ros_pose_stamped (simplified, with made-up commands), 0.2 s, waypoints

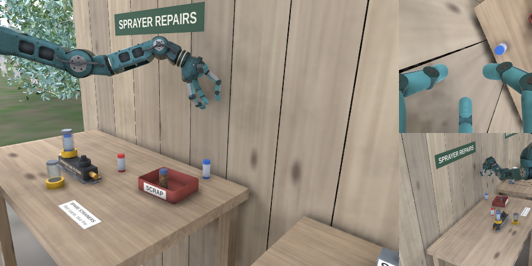R 551 -581 292, 29 -35 -89, -30 85 -43, 50, tips 0 -33 152, 29 17 152, -29 17 152. Base. Camera -290 -1110 452, 80 54 -27, 56 -83 2
pose: {position: {x: 0.5513, y: -0.5808, z: 0.2924}, orientation: {x: -0.181, y: 0.955, z: -0.206, w: 0.113}}
gripper: {position: 0.0498}
thumb: {thumb_x: 0.0000, thumb_y: -0.0332, thumb_z: 0.1519}
index: {index_x: 0.0287, index_y: 0.0166, index_z: 0.1524}
middle: {middle_x: -0.0288, middle_y: 0.0166, middle_z: 0.1522}
base: {forward: 0.0000, left: 0.0000, turn_left: 0.000}

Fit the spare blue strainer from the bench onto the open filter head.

pose: {position: {x: 0.5516, y: -0.5803, z: 0.2708}, orientation: {x: -0.181, y: 0.955, z: -0.206, w: 0.113}}
gripper: {position: 0.0495}
thumb: {thumb_x: 0.0000, thumb_y: -0.0325, thumb_z: 0.1519}
index: {index_x: 0.0286, index_y: 0.0163, index_z: 0.1517}
middle: {middle_x: -0.0295, middle_y: 0.0173, middle_z: 0.1522}
